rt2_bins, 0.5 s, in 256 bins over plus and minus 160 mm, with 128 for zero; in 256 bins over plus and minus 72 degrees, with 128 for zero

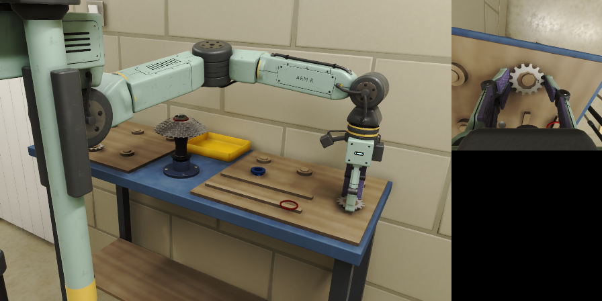R 611 -437 32, 0 0 -100, -98 -18 0, 60. Base. Camera -208 -580 424, 81 47 -35, 51 -86 3

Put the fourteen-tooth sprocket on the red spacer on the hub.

0 129 128 131 128 128 128 147 128 128 128
